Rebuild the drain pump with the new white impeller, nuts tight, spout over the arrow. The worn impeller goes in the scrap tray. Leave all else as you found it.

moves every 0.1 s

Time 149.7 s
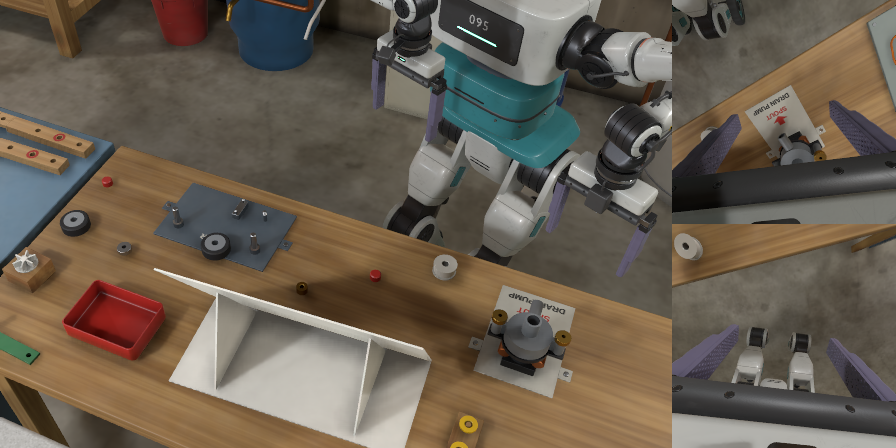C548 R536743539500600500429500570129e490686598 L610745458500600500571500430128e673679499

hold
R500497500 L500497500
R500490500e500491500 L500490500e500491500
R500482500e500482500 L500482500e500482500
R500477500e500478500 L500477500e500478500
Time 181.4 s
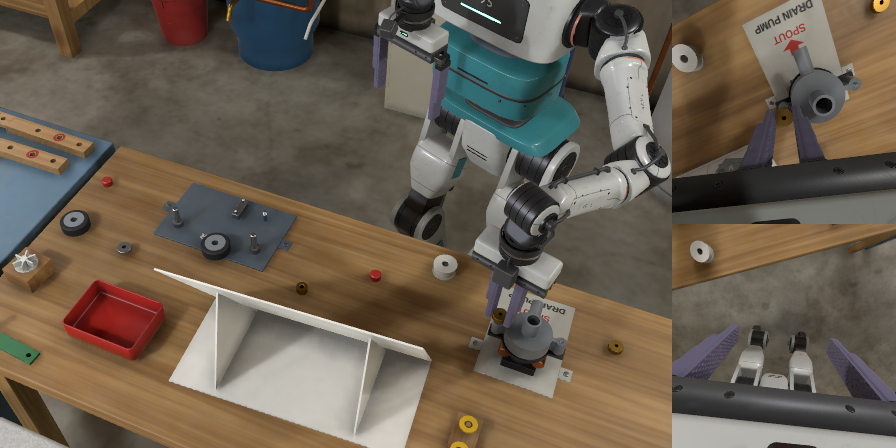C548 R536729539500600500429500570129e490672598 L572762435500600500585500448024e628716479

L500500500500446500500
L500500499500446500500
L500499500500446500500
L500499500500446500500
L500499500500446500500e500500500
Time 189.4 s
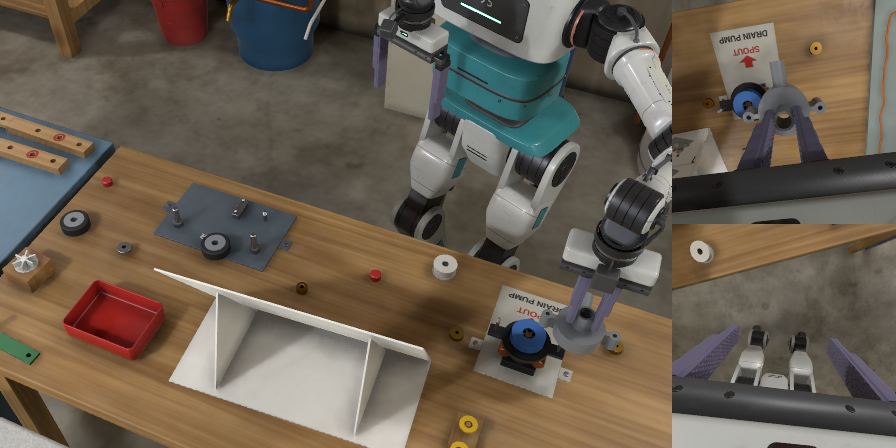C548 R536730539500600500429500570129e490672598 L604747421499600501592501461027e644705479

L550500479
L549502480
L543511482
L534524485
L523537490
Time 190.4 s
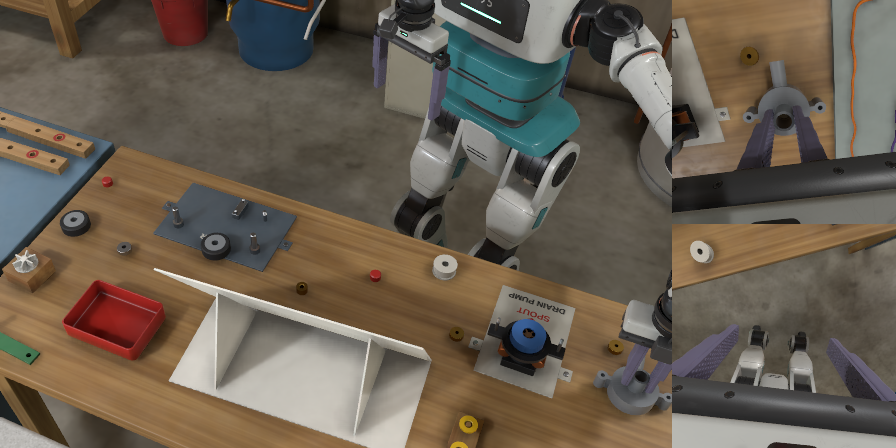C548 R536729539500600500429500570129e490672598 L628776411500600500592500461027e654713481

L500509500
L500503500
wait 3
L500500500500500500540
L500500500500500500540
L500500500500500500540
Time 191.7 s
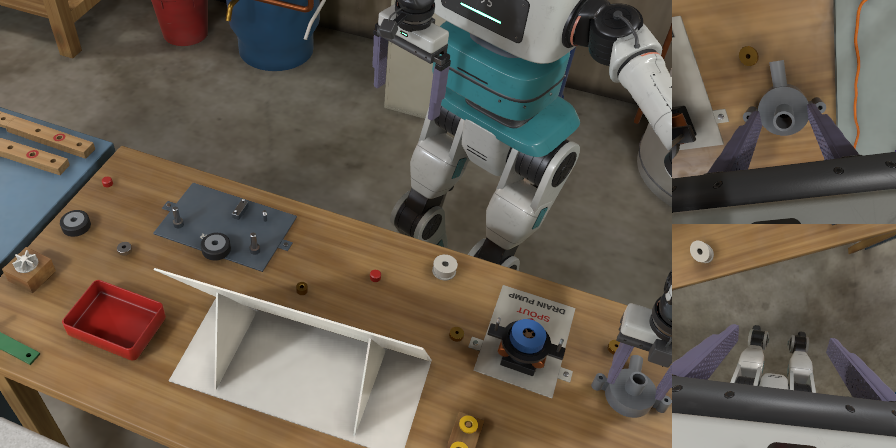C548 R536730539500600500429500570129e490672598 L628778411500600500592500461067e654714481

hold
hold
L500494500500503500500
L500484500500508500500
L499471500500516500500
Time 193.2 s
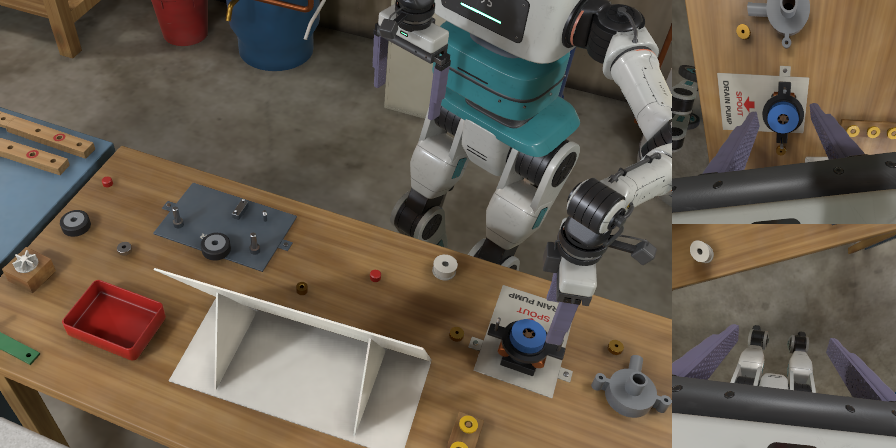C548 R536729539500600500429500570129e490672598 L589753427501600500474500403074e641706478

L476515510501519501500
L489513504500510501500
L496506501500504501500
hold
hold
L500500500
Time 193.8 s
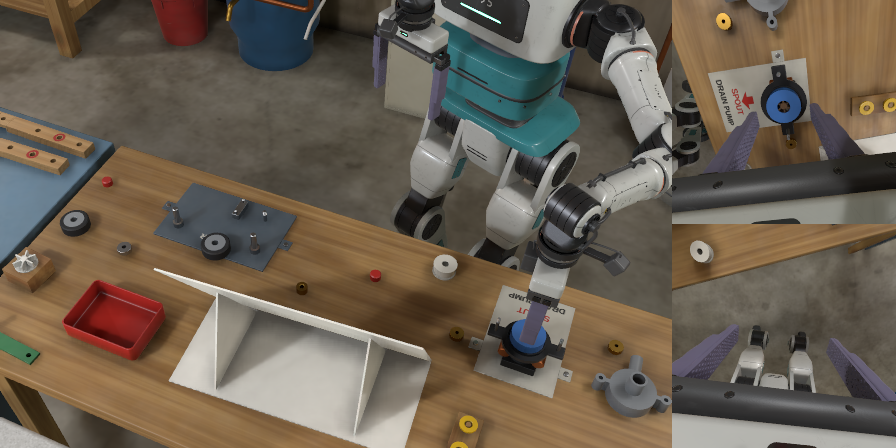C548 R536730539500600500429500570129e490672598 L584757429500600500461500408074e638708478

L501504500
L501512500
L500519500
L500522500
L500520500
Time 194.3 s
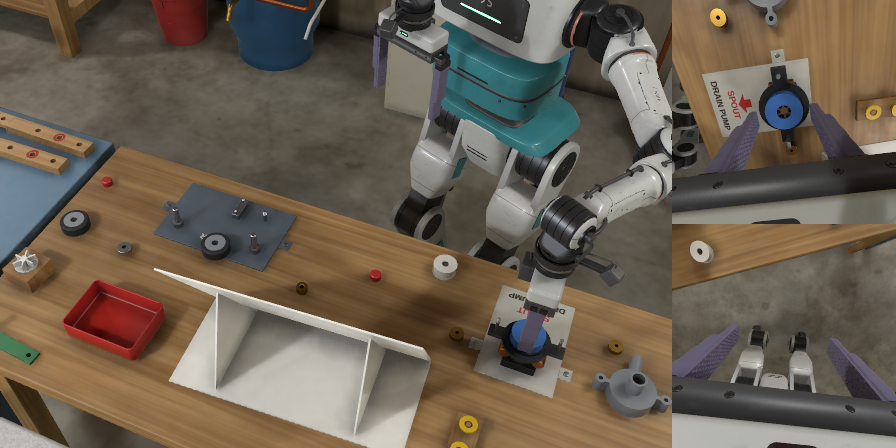C548 R536730539500600500429500570129e490672598 L585765429500600500461500408074e639712479

L500515500
L500509500
hold
hold
hold
L501500500500500500460
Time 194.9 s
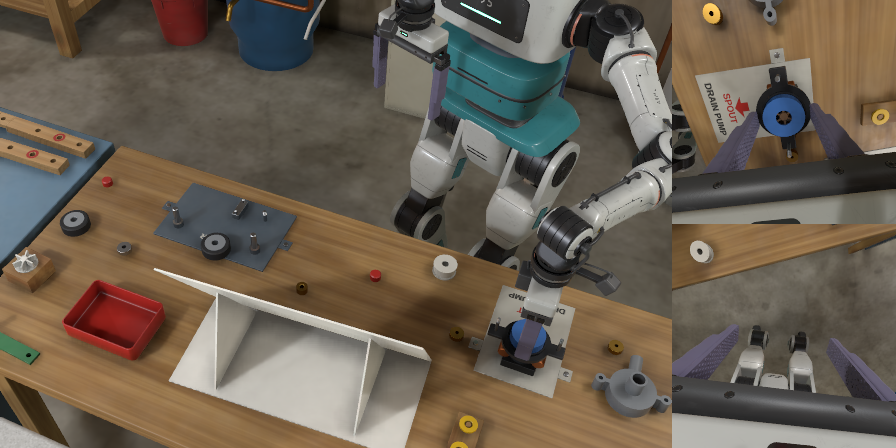C548 R536730539500600500429500570129e490672598 L585769429500600500461500408074e640713479

L500500500500500500460
L500500500500500500460
L500500500500500500460
L500500500500500500490
L500500500500500500490
L500495500500500500490
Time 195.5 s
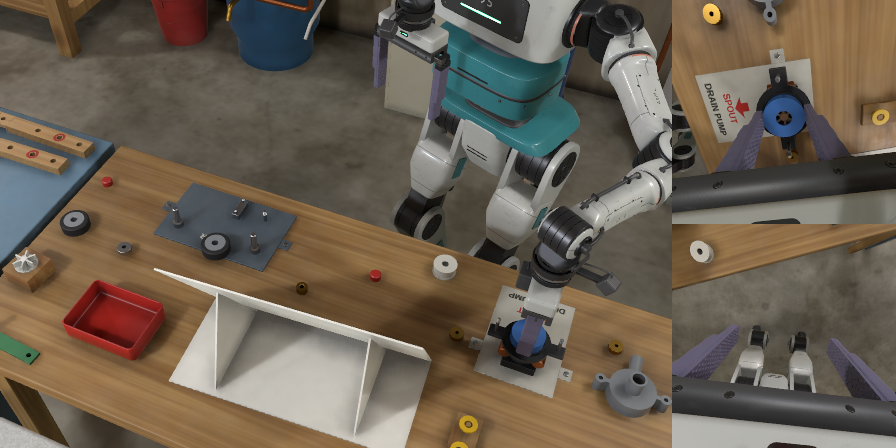C548 R536730539500600500429500570129e490672598 L585769429500600500461500408057e640713479

L500488500
L498480501
L496473502
L488475505
L475485510
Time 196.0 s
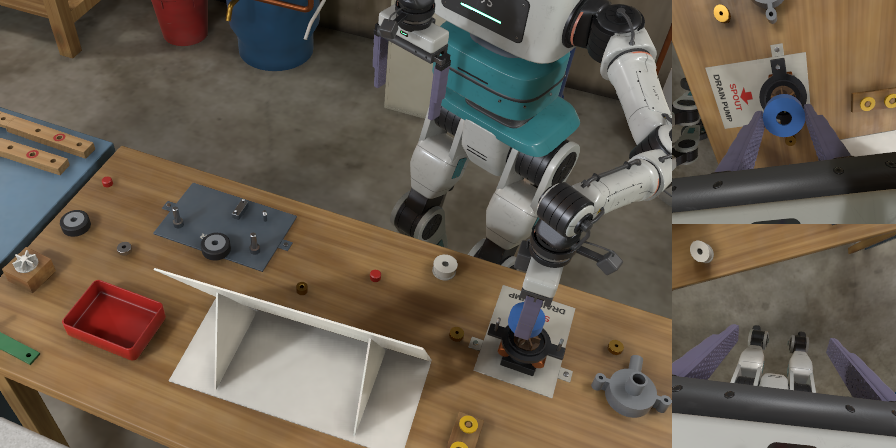C548 R536729539500600500429500570129e490672598 L581757431499600500461500408057e637710478

L464494515500500499500
L456499518
L453501519e467497503
L453502520e468496505
L457508518
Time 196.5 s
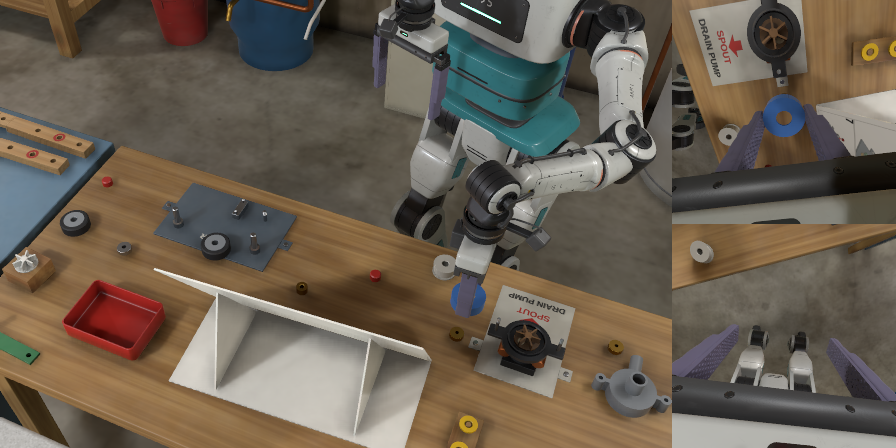C548 R536729539500600500429500570129e490672598 L556757441500600500461500408057e620708479

L463521515
L473534511
L483544506
L491545503
L497538501
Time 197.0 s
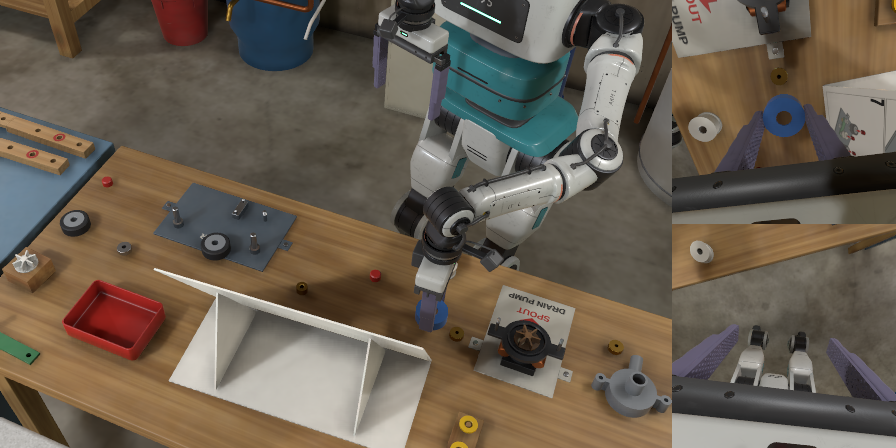C548 R536730539500600500429500570129e490672598 L545778446501600500462501408057e610716483

L500527501
L500517501
L500508500
L500503500
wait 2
L500500499500500500513
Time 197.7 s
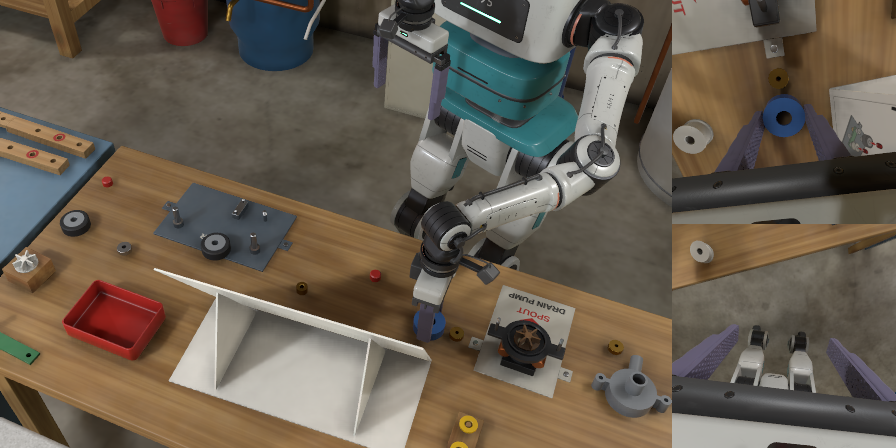C548 R536730539500600500429500570129e490672598 L545785446500600500461500408057e610720484

hold
L500500500
hold
hold
hold
L500495500
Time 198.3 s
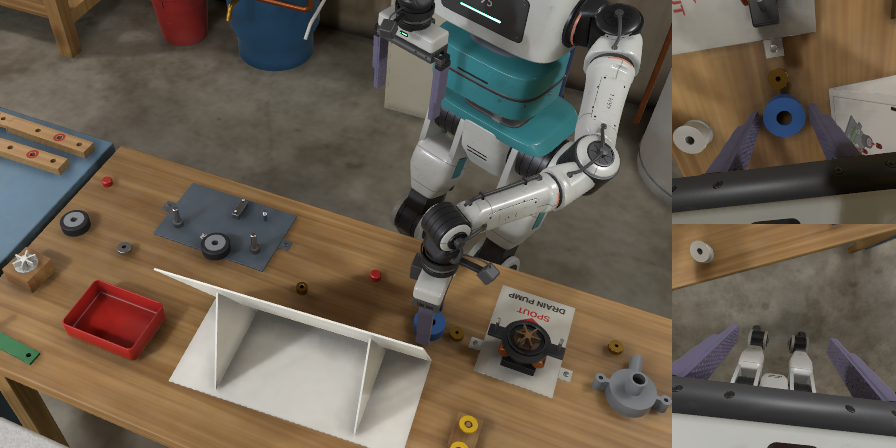C548 R536730539500600500429500570129e490672598 L545785446500600500461500408070e610720484

L500486500
L501472500
L502458499
L506453497
L513459495e509478494
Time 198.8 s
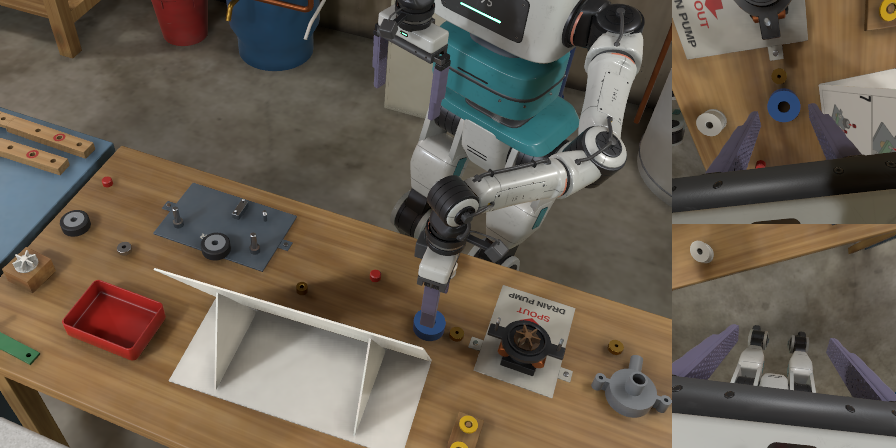C548 R536730539500600500429500570129e490672598 L546770445500600500461500408070e611713482

L524472491e519486493
L535487486e527497493
L541497483e533501494
L545500481
L548501480
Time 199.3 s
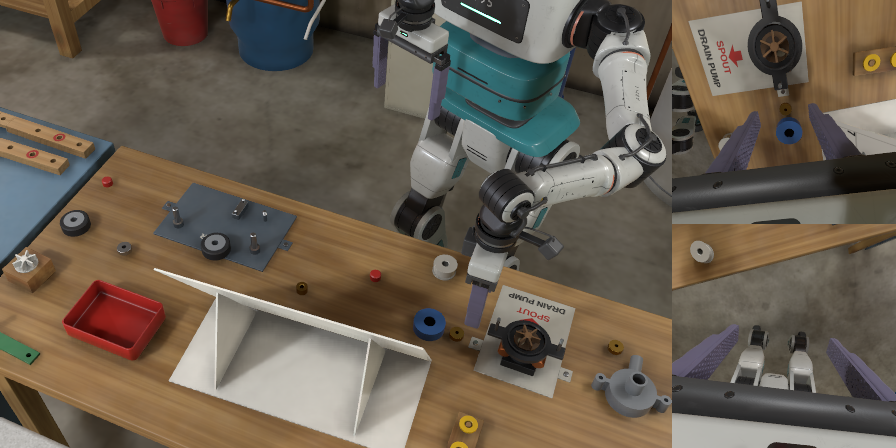C548 R536729539500600500429500570129e490672598 L566760437500600500461500408070e626710479

L548501480
L540502483
L528505489
L515506494
hold
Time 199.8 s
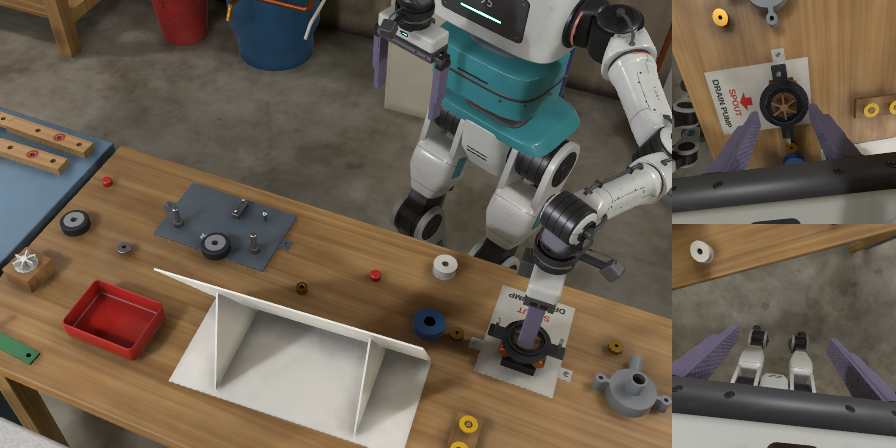C548 R536730539500600500429500570129e490672598 L584762429500600500461500408070e639711478

hold
L500500500
hold
L500503500500500500488
L500508500
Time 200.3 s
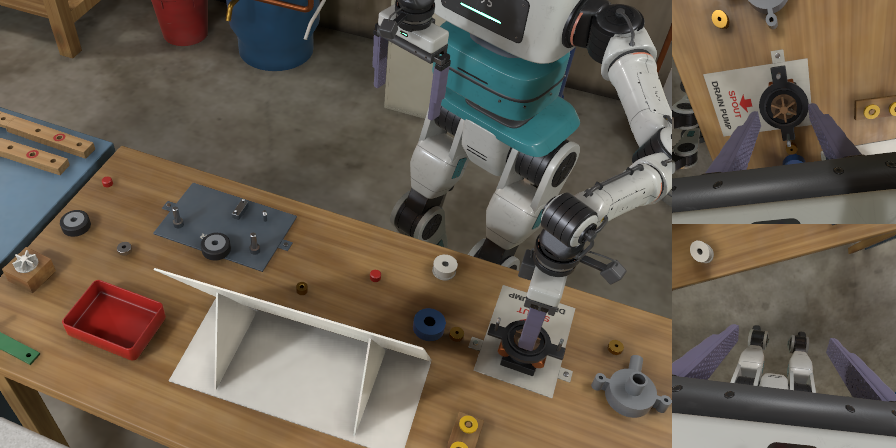C548 R536730539500600500429500570129e490672598 L585762429500600500461500408070e639711478

L501512500
L501514500
L500512500
L500510500
L500506500
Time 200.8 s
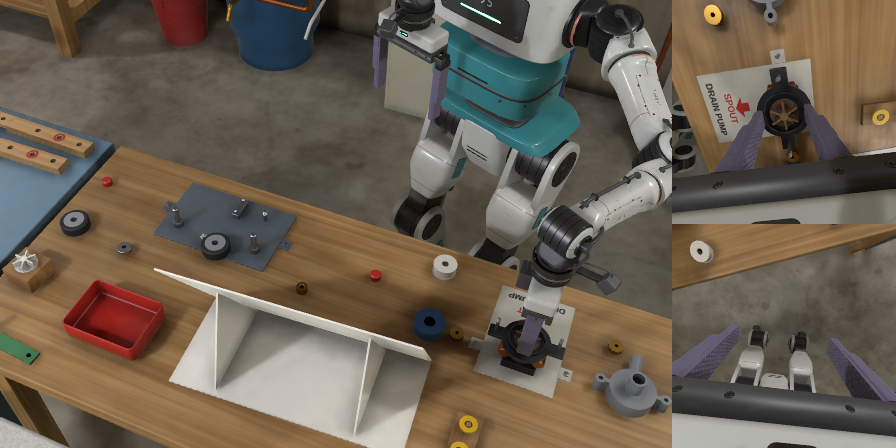C548 R536730539500600500429500570129e490672598 L585769429500600500461500408058e640714479

hold
hold
L500500500500500500460
L500500500500500500460
L500500500500500500460
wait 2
L500500500500500500462
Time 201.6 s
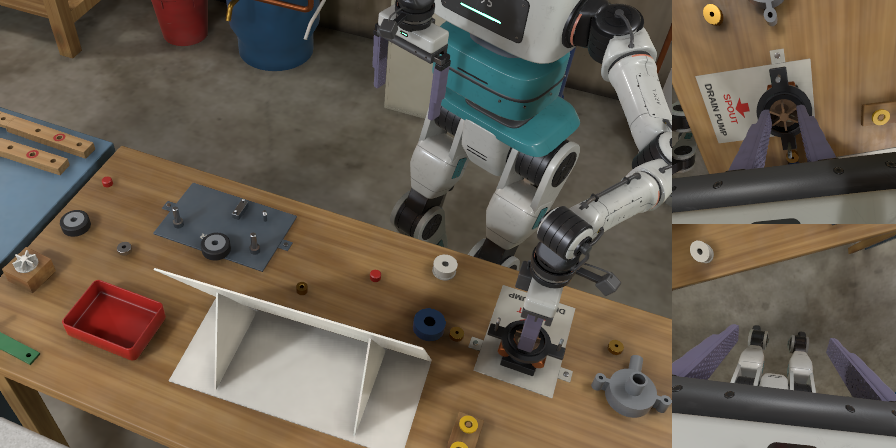C548 R536730539500600500429500570129e490672598 L585769429500600500461500408038e640714479

L500499500
L500491500
L500480500
L500470500
L500465501
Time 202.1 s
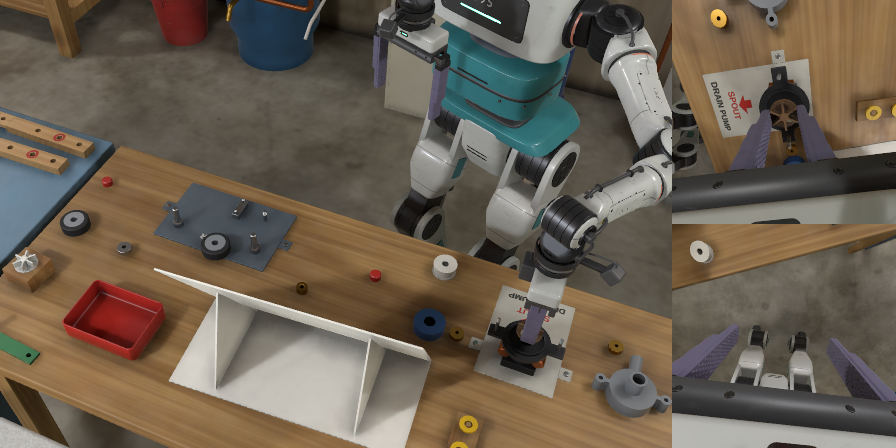C548 R536730539500600500429500570129e490672598 L585761429500600500461500408038e639711479

L503466505
L507470512e511486500
L516481526e531489503
L525492539e545496507
L529499546
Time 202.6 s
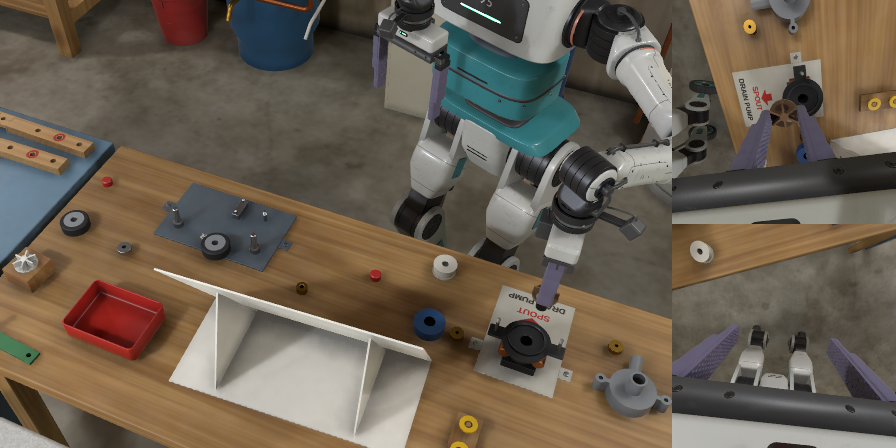C548 R536730539500600500429500570129e490672598 L592748440500600499461499408038e651705480

L529501547
L523501538
L516500526
L508501514
hold
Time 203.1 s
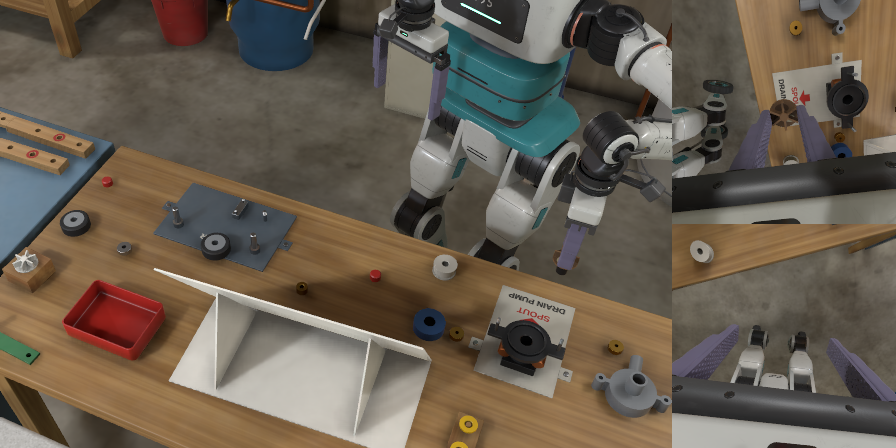C548 R536729539500600500429500570129e490672598 L602749457500600500461500408038e668705486

hold
hold
hold
B503500495
B509500486
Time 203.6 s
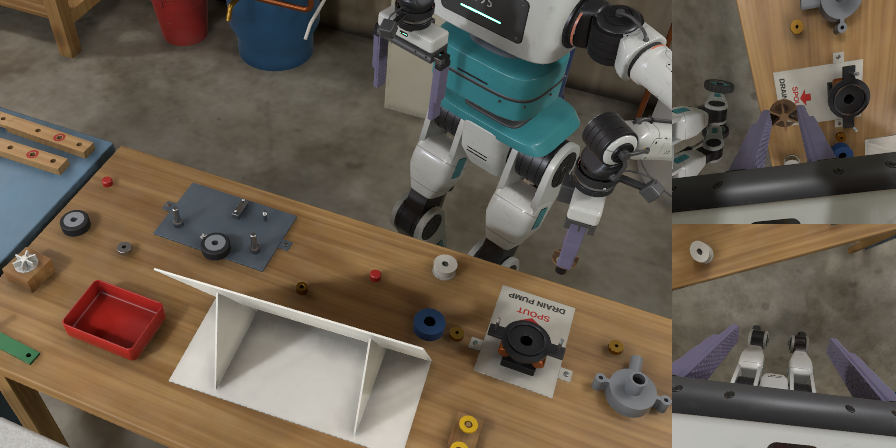C548 R536729539500600500429500570129e490672598 L602749457500600500461500408038e667706485

B515500477
L498500499 B521499468
R499500500 L498500500 B527499459
B533499451
B537498444
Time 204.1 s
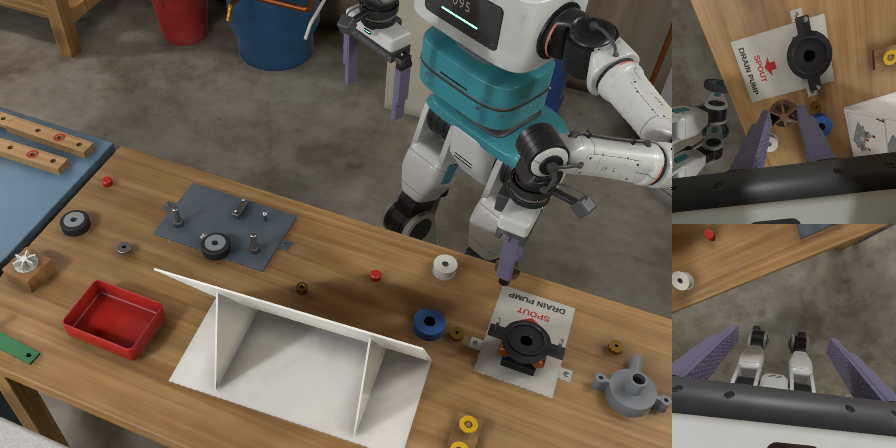C548 R520729540500600500438500578129e480672605 L576749451500600500451500413038e640706468

R499501500 L499500499 B541497437
B544497432
R499500501 B547497428
L499500500 B549497424
L499500501 B550496422
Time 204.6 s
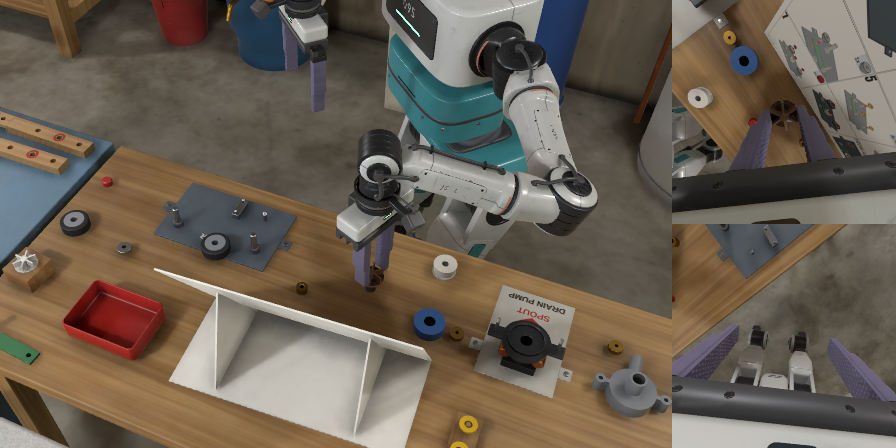C548 R483729549500600500463500593129e464672622 L510749448500600500428500431038e581706447

B551496421
B551496421
B550497423
B549497426
B547497429
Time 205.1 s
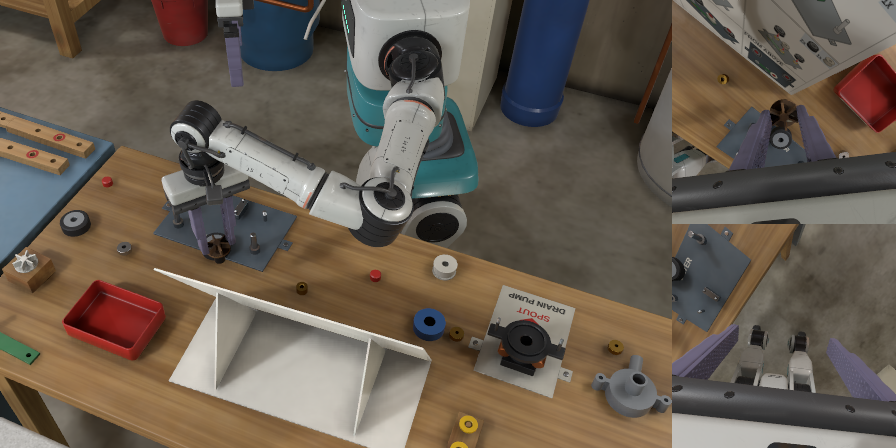C548 R448729570500600500492500600129e452672645 L444749465500600500410500456038e512706443

B543497433
B539497439
B535498446
L501499499 B530499453
B525499461
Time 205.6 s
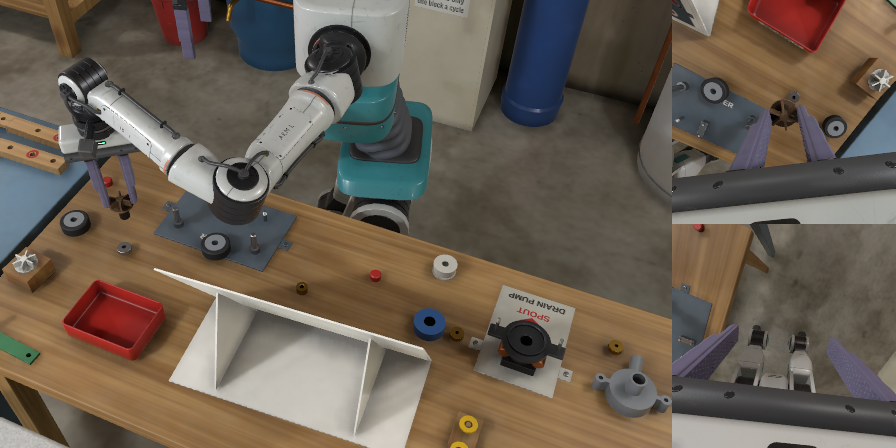C548 R428730590500600500513500599129e448672664 L403749488500600500403500475038e461706454

B519499470
B513500480
R501500499 B507500489
L502500498
hold
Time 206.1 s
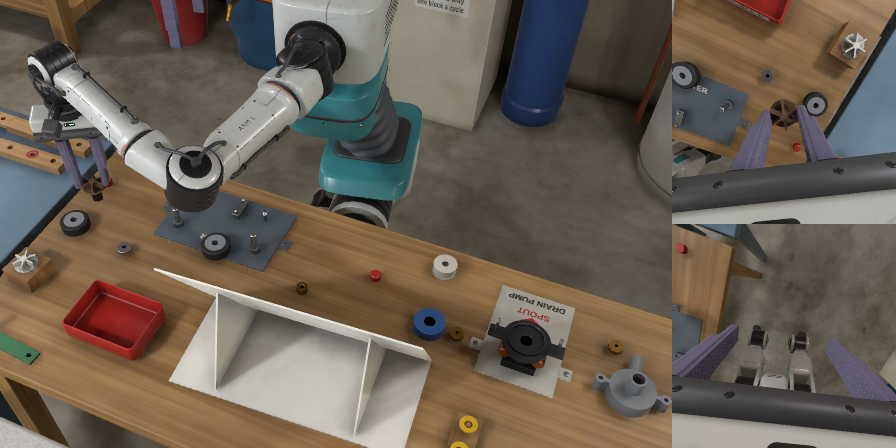C548 R422730600500600500522500598129e448672670 L388749500500600500401500484038e446706460

hold
hold
R499500500
hold
hold
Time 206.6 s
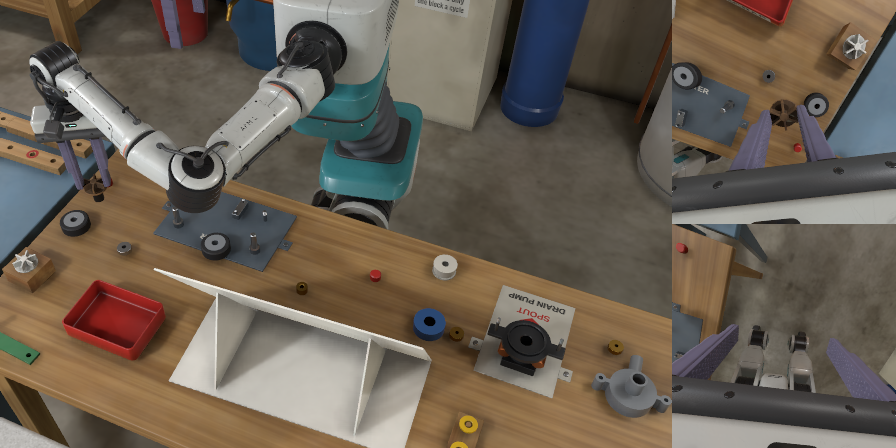C548 R422730599500600500522500598129e448672669 L388749500500600500401500484038e447706459

L502500492
L504500482
L508500468
L511500458
L511499454
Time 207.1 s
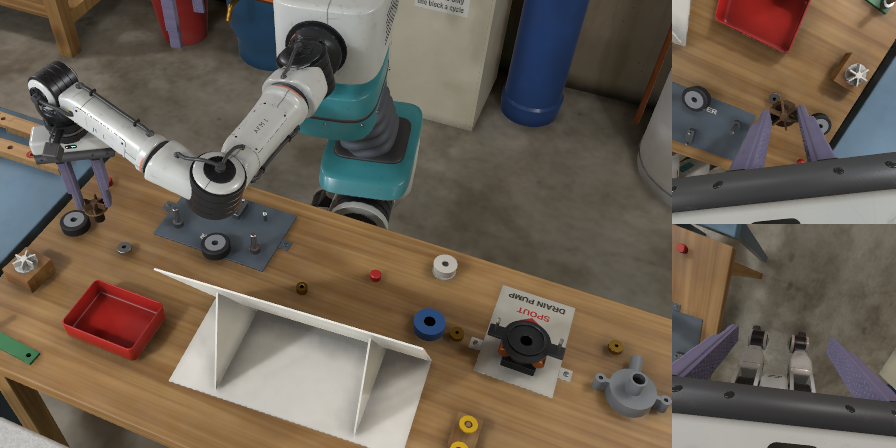C548 R422730599500600500522500598129e448672669 L392749487500600500401500484038e456704455

L511499453
L512500452
L511501452
L511504453
L511509454
